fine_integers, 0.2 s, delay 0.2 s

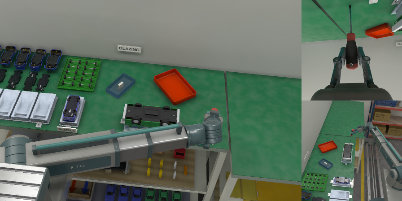R 457 -653 149, 81 -13 -57, 16 99 0, 30. Base. Camera -562 -425 1337, 67 2 -74, 9 -99 5
45695,-65293,14915,1723,21688,-902,3024,0,0,0

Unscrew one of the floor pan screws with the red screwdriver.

46314,-65491,14646,2214,26917,-454,2347,0,2,-1
